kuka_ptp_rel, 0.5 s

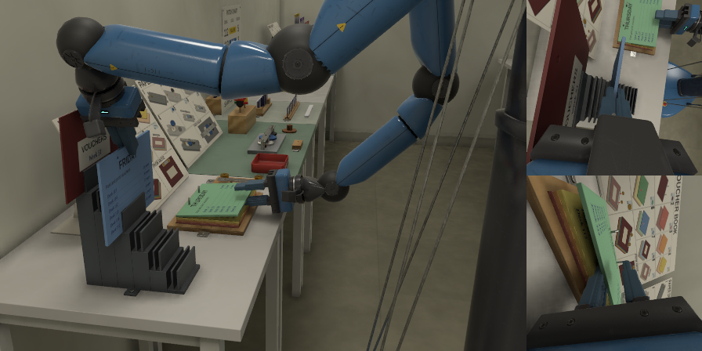R joints 4 -18 65 15 34 79, 432 -271 52, 97 -21 -16, 16 -4 99, 28. L joints -9 40 59 32 -100 -88, 630 9 260, -11 -51 -85, -98 22 0, 4. Torso joints 801. Base. Camera 415 933 533, -3 -94 -34, -100 3 0

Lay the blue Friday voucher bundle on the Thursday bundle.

R: PTP_REL {A1 0.04, A2 -1.40, A3 0.57, A4 -1.25, A5 1.19, A6 0.78}
R: GRIP(27.7)
L: PTP_REL {A1 -0.28, A2 0.15, A3 3.53, A4 0.10, A5 -3.11, A6 2.85}
L: GRIP(0.4)
